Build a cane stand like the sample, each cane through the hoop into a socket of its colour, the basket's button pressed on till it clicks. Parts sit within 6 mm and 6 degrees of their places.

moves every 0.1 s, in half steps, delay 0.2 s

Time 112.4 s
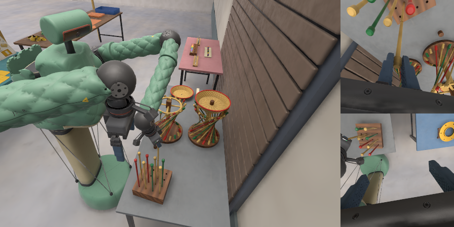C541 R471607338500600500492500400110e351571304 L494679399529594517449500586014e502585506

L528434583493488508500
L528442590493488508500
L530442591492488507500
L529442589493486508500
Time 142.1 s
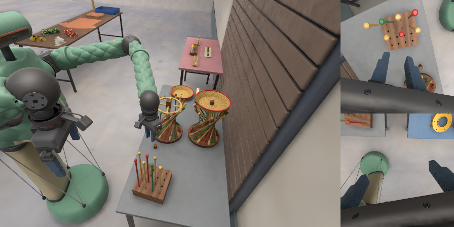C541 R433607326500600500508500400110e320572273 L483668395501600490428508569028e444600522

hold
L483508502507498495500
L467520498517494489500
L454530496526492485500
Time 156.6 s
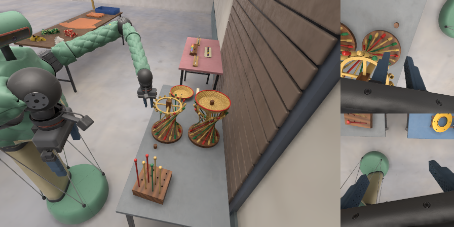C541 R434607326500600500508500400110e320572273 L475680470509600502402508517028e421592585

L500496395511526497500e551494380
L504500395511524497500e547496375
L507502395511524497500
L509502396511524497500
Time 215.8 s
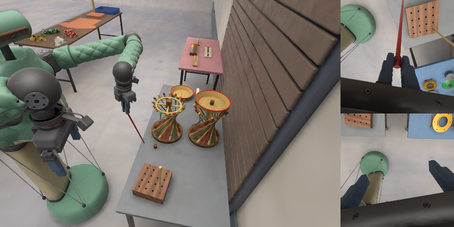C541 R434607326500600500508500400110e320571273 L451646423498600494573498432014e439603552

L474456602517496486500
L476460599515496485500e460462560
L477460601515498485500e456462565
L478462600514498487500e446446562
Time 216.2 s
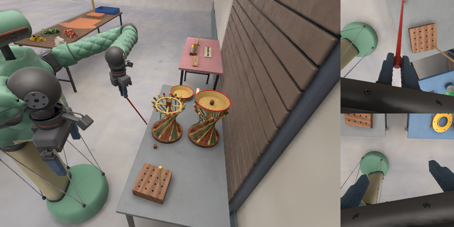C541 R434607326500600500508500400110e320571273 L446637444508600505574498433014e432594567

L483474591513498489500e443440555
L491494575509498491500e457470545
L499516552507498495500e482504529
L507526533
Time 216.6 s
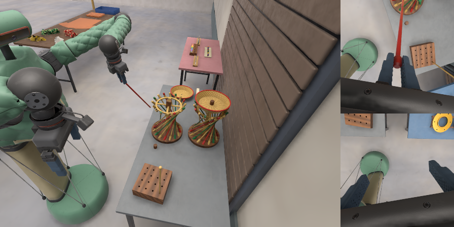C541 R434607326500600500508500400110e320571273 L442630465518597515575496434014e419582582

L508522515
hold
L496500503
hold
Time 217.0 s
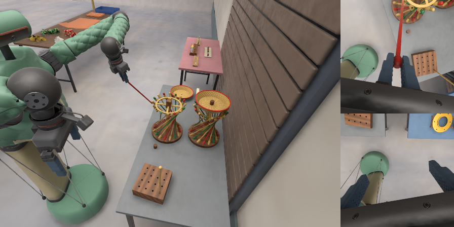C541 R434607326500600500508500400110e321572273 L443635473520596518576497435014e416584588

hold
hold
L505508498
L514520496
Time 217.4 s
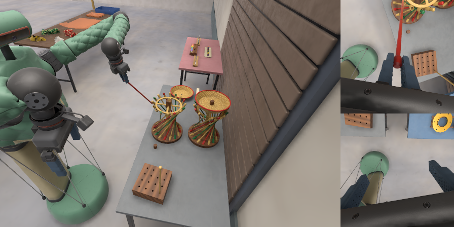C541 R434607326500600500508500400110e320572273 L443635473520596518576497435014e416584588

L515526501
L516530513
L520546527498500499500
L527564538e501546523
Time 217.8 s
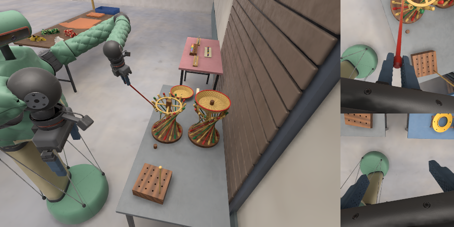C541 R434607326500600500508500400110e321572273 L446639472520596518576497435014e417586587

L534576546e499550527
L538582548e499554527
L539586546e499556522
L539586546
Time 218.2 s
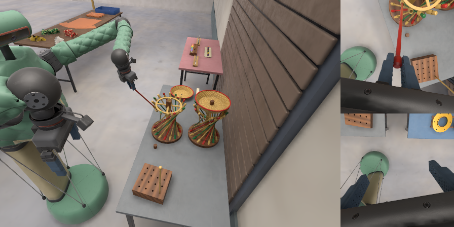C541 R434607326500600500508500400110e320571273 L452652479520596518576496435014e417595593

L539584546
L539586550
L539584550
L539586550e495550518
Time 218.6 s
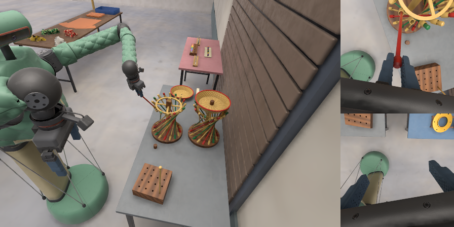C541 R434607326500600500508500400110e320572273 L460669487520596518576496435014e415607600

L538582548e498540508
L536578542e498538508
L529562534e500536504
L520542527e502528501
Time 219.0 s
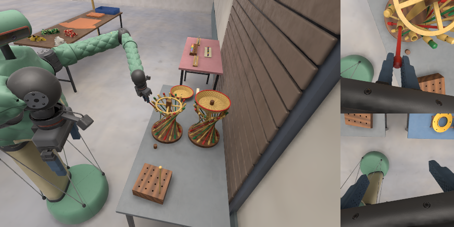C541 R434607326500600500508500400110e320572273 L471691499520596518576497435015e413617605

L508522515e503518499
hold
hold
L499496502
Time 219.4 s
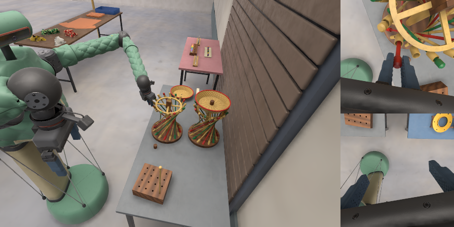C541 R434607326500600500508500400110e320572273 L476701504520596517576496435015e412622607

L501500503
L504510509
L509522516
L513528518
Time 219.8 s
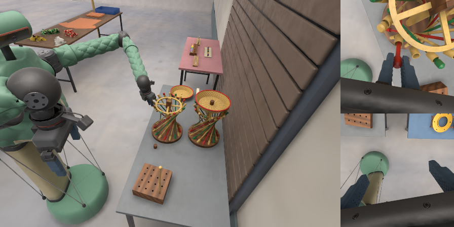C541 R434607326500600500508500400110e320572273 L476701504520596518576496435015e412622607

L511526517500500500513
L505514512
hold
hold
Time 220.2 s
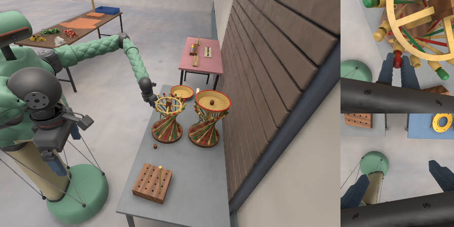C541 R434607326500600500508500400110e320572273 L479707508520596518576496435015e411625608

L496494498
L489476487
L483460468497500501500
L488458439494498503500
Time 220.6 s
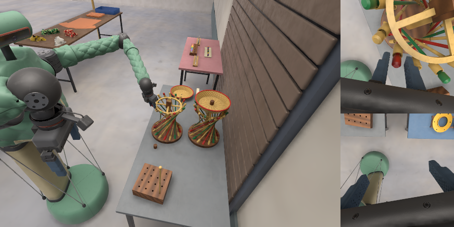C541 R434607326500600500508500400110e320572273 L479708508520596518576497435028e411626608

L496468411492496507500
L503476397491494509500e562498424
L507480390488494509500e560504423
L508478388486496509500e557508420
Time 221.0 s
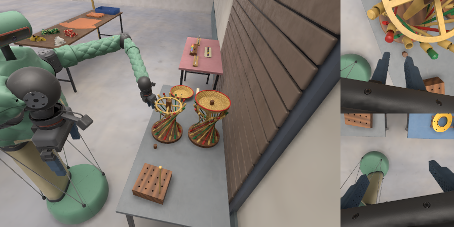C541 R434607326500600500508500400110e320572273 L477700495517597514577496436028e417623601

L507480390486496509500e555508416
L506478392487494507500e552510412
L508476388487494507500
L511478388486494509500
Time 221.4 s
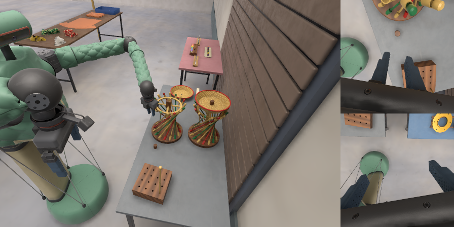C541 R434607326500600500508500400110e320572273 L479696471510599507579496439028e428623585

L514480390488494509500
L514482390488496509500
L516480390487496507500
L517478389485494506500
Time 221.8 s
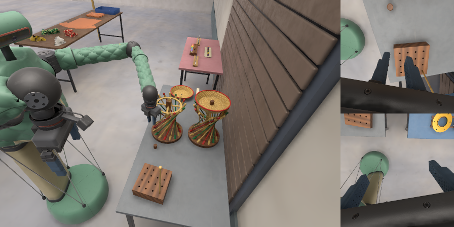C541 R434607326500600500508500400110e320572273 L482692446503600498583497444028e438626566

L518480391486494509500e528516402
L520482392486494509500
L522482392487494507500
L522482392487494507500
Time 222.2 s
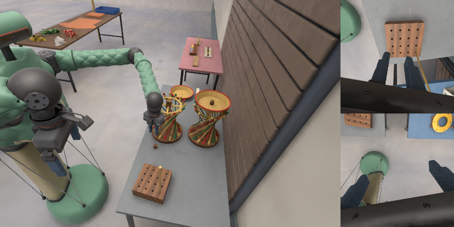C541 R434607326500600500508500400110e320572273 L486688421496599489585498447028e444628547

L525480391487494507500
L524482393487494507500
L523484394487494507500
L521494402489496508500
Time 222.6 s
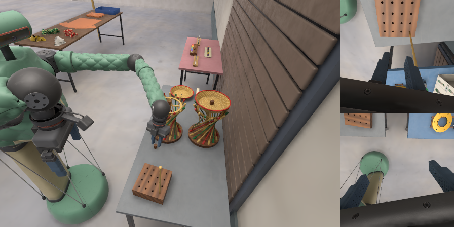C541 R434607326500600500508500400110e320571273 L491685397490597480587499451028e447631526

L519508419490496506500
L511522447
L503530477496498500500
L500520496
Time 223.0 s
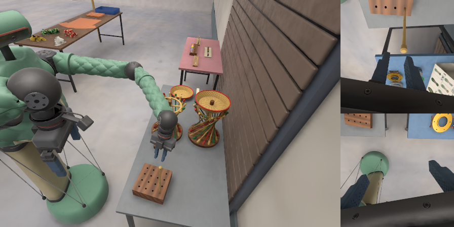C541 R434607326500600500508500400110e320571273 L496684376485595472589501454028e447635505

hold
hold
hold
hold
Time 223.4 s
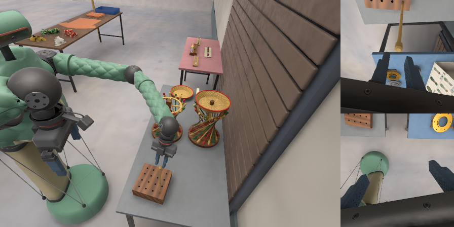C541 R434607326500600500508500400110e320571273 L497689372485594470589500455028e447638502

hold
L499520502
L498540504
L496544503
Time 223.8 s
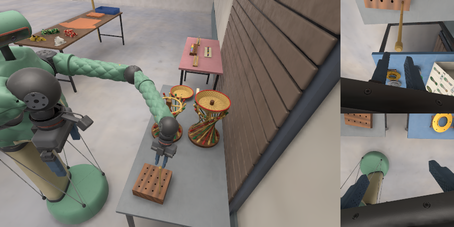C541 R434607326500600500508500400110e320571273 L497689372485594470589500455028e447638502

L498532504
L496518503
hold
hold
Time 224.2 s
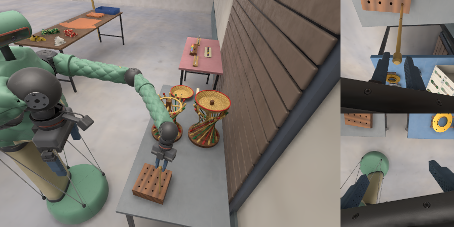C541 R434607326500600500508500400110e320571273 L497698372485594470589500455028e447643502

L497496501500500500480
L499496502
hold
hold
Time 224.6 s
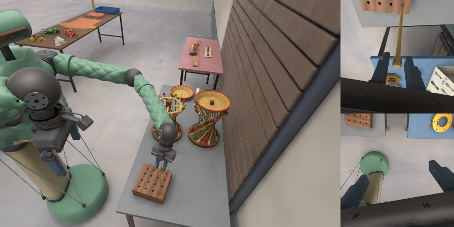C541 R434607326500600500508500400110e320571273 L497699372485594470589500455024e446644502

L496492503
L496468503
L496440503
L496414503
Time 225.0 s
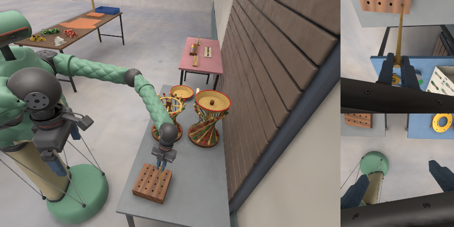C541 R434607326500600500508500400110e320571273 L497699372485594470589500455015e446643502

L494404506
L489404521503500499500
L482408538505498498500
L471418557509496496500
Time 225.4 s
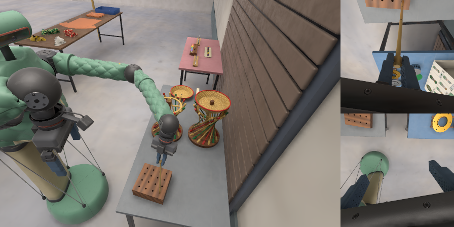C541 R434607326500600500508500400110e320571273 L497683372485594470589500455015e447635503

L465422572510496494500
L461428581513496493500
L460432583515496494500
L461436581517496493500
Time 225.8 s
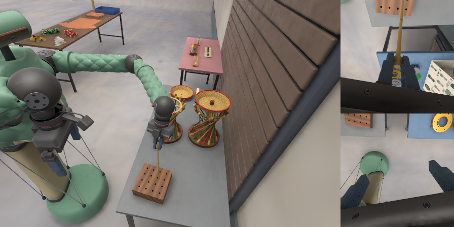C541 R434607326500600500508500400110e320571273 L492665383489596475590499457015e447623514

L462438582517494493500e488442548
L460438587518494492500e484438550
L458440591518494492500
L456442594521492491500
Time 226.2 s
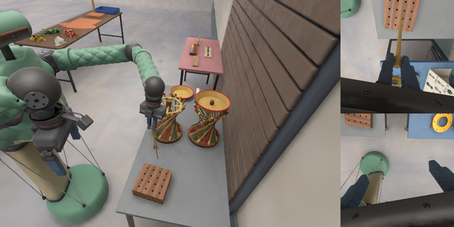C541 R434607326500600500508500400110e320571273 L484652401495599486592499461015e445610528

L458444595521492491500
L458448595521492491500
L457452597524492490500
L455454596524492490500
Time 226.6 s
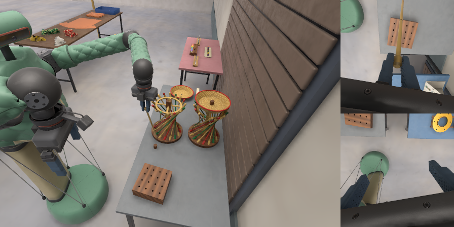C541 R434607326500600500508500400110e320571273 L476640420503600500594497465015e440597542

L458462591524492490500e469446540
L470482581520494493500e464434533
L479502568515496494500e469450529
L491520550508496498500e485484519
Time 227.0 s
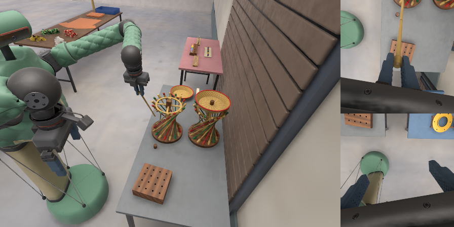C541 R434607326500600500508500400110e320571273 L467631440511598516595494470015e433585555

L498526529503498499500
L501518514
hold
hold
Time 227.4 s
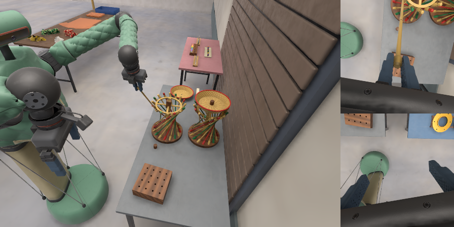C541 R434607326500600500508500400110e320571273 L465634451513596524596494472015e428578561

hold
hold
hold
hold
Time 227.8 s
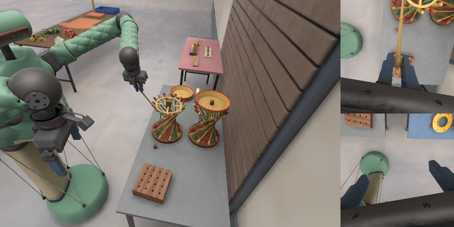C541 R434607326500600500508500400110e320572273 L465635451513596524596494472015e428579562

L498496504
hold
hold
hold
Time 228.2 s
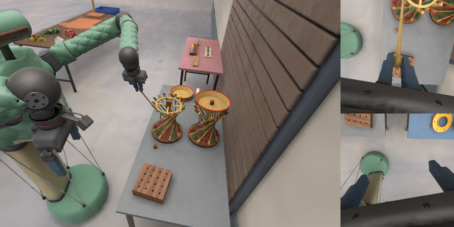C541 R434607326500600500508500400110e320571273 L465635451513596523596494472015e428579562

L503508499
L510518499
L512526507502500501500
L510530519
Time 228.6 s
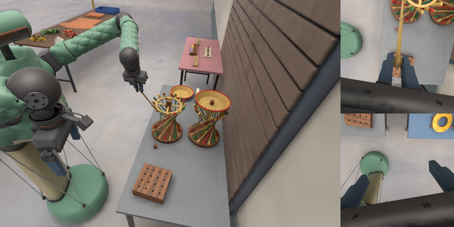C541 R434607326500600500508500400110e320571273 L466636451513596523596494472015e428579561

L511546533
L512562545
L515578556
L517580561e502548535
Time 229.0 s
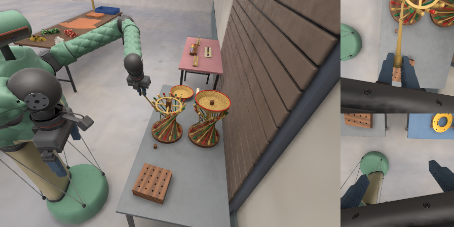C541 R434607326500600500508500400110e320571273 L469646455513596524596495472015e429584564

L519586562e499548536
L518584560
L518586560
L519584561
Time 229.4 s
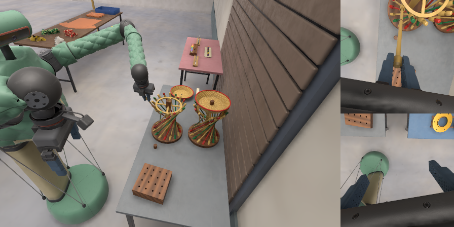C541 R434607326500600500508500400110e320571273 L474664468513596524596494472015e428593573

L519586562
L517584561
L516582559e495542522
L515578556e495542522
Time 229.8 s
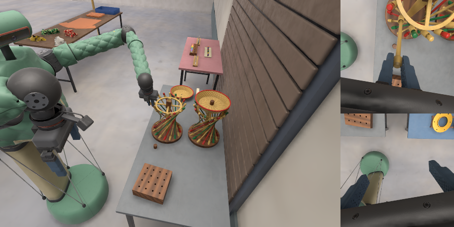C541 R434607326500600500508500400110e320572273 L478681479512596524596495472015e427605583

L514562546e497536514
L510544533e499532511
L504522518e503518499
Le506508494
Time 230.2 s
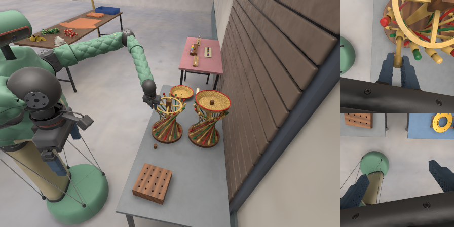C541 R434607326500600500508500400110e320572273 L483700492512596524596495472015e424613589

hold
hold
L498504508
L501510514
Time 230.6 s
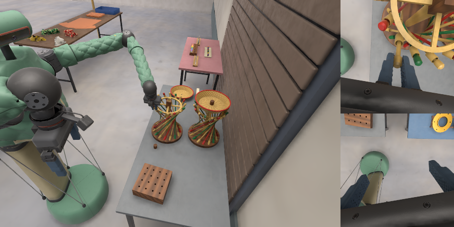C541 R434607326500600500508500400110e320572273 L483701493513596524596494472015e424615590

L504518518
L504520518
L504520518
L502516517
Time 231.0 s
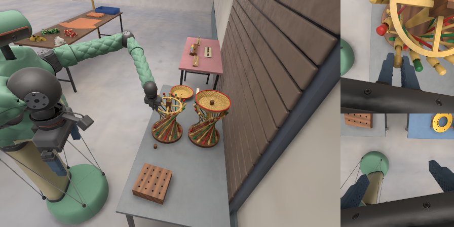C541 R434607326500600500508500400110e320572273 L484705495512596524596495472015e423616591

L499510511
hold
L497498501
hold
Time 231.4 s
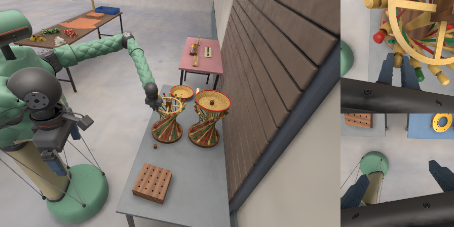C541 R434607326500600500508500400110e320572273 L485708498513596524596494472015e422619593

hold
hold
L499498502
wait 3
L499498502500500500513
hold
hold
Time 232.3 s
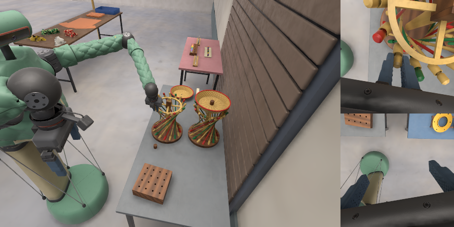C541 R434607326500600500508500400110e320572273 L485708497513596524596495472015e423619593

hold
L493484496
L490462485498498499500
L491440488499496497506
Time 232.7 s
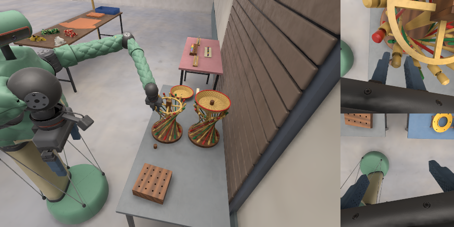C541 R434607326500600500508500400110e320572273 L485708497512596524596495472028e423619592

L499428506500492496500
L509422534501488494500e483462514
L515418560499486493500e471462528
L516428579500484491500e462470541
